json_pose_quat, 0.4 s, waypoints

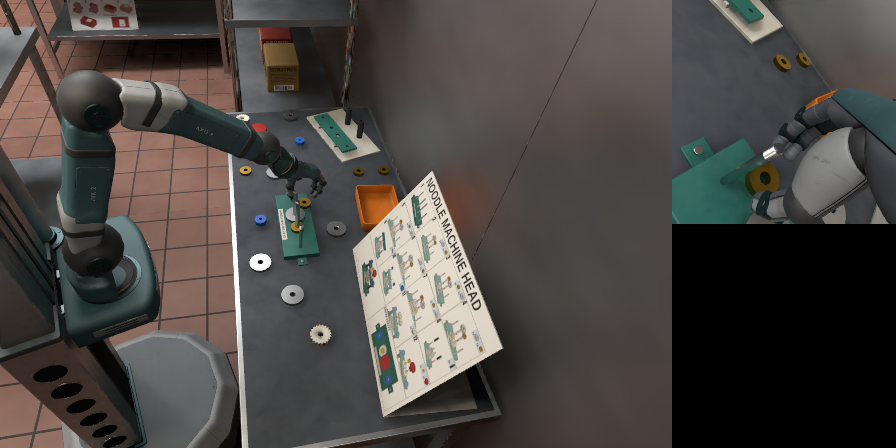R 567 46 51, 0 0 -100, 100 6 0, 43, tips 15 18 124, 24 76 126, 6 76 125. Base. Camera 193 -738 883, 36 58 -73, 89 -46 7
{"arm": {"position": [0.567, 0.046, 0.051], "rotation": [0.000, 0.686, 0.728, 0.000], "gripper": 0.043, "thumb": [0.015, 0.018, 0.124], "index": [0.024, 0.076, 0.126], "middle": [0.006, 0.076, 0.125]}, "base": [0.000, 0.000, 0.000]}

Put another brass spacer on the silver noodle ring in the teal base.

{"arm": {"position": [0.568, 0.045, 0.030]}}
